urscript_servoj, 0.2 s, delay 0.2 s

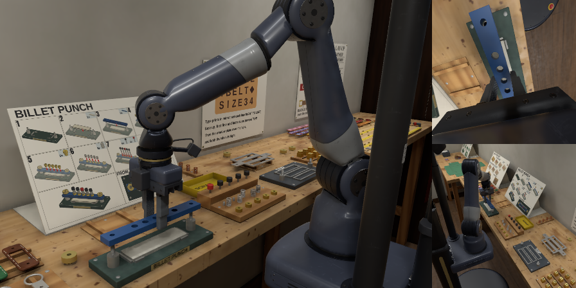R joints -57 28 89 0 62 -34, 298 363 74, 0 1 -100, -100 -1 0, 30. Torso joints 451. Base. Camera -239 779 413, 65 -72 -26, -74 -68 3
servoj([-0.9879, 0.4967, 1.5571, 0.0020, 1.0790, -0.5936])
rq_move(186)
set_torso([0.451])
set_base([0.000, 0.000, 0.0000])

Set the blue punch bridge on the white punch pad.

servoj([-0.9873, 0.5404, 1.5866, 0.0017, 1.0066, -0.5941])
rq_move(252)
set_base([0.000, 0.000, 0.0006])
